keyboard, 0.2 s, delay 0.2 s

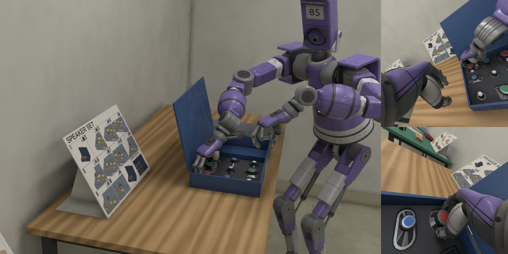R 92 727 1586, -7 100 -5, -78 -8 -62, 49, tips 15 15 124, 24 79 125, 6 79 125, -10 40 65. L 285 554 1468, -9 100 -1, 99 9 9, 30, tips 15 -25 124, 24 -69 125, 6 -70 125, -10 -40 66. Base. Camera 771, 1 32 95, 100 -4 0

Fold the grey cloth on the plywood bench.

R> r35
